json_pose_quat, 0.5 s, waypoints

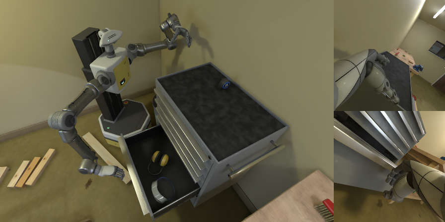R 378 -661 509, 43 4 -90, 85 30 42, 25, tips 15 30 134, 25 71 135, 6 71 135, -12 72 132. L 562 83 1142, 0 -91 -40, -99 4 -10, 104, tips 9 10 133, 25 -112 135, 7 -113 135, -11 -113 131. Camera 825 -960 1660, -21 63 -75, 95 32 0
{"right": {"position": [0.378, -0.661, 0.509], "rotation": [0.167, 0.572, 0.789, 0.147], "gripper": 0.025, "thumb": [0.015, 0.030, 0.134], "index": [0.025, 0.071, 0.135], "middle": [0.006, 0.071, 0.135], "ring": [-0.012, 0.072, 0.132]}, "left": {"position": [0.562, 0.083, 1.142], "rotation": [0.363, 0.560, -0.624, 0.408], "gripper": 0.104, "thumb": [0.009, 0.010, 0.133], "index": [0.025, -0.112, 0.135], "middle": [0.007, -0.113, 0.135], "ring": [-0.011, -0.113, 0.131]}}

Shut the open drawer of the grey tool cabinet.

{"right": {"position": [0.422, -0.617, 0.510], "rotation": [0.169, 0.573, 0.788, 0.149], "index": [0.025, 0.071, 0.136], "middle": [0.006, 0.070, 0.135], "ring": [-0.012, 0.073, 0.132]}, "left": {"position": [0.562, 0.082, 1.142], "rotation": [0.363, 0.559, -0.624, 0.409]}}
